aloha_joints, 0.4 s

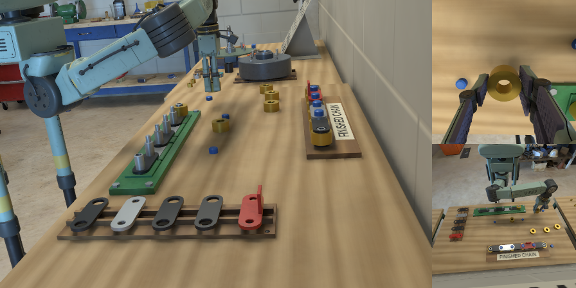R joints 12 111 -78 106 -67 94 91, 547 325 73, 1 1 -100, 11 -99 -1, 42. Torso joints 581. Base. Camera 933 -1031 380, -26 90 -33, 96 25 -9
[0.209, 1.934, -1.365, 1.855, -1.171, 1.646, 1.588, 0.35, 0.581, 0.000, 0.000, 0.000]

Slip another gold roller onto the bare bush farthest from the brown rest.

[0.500, 1.929, -1.205, 2.080, -1.078, 1.689, 1.567, 0.27, 0.581, 0.000, 0.000, 0.000]
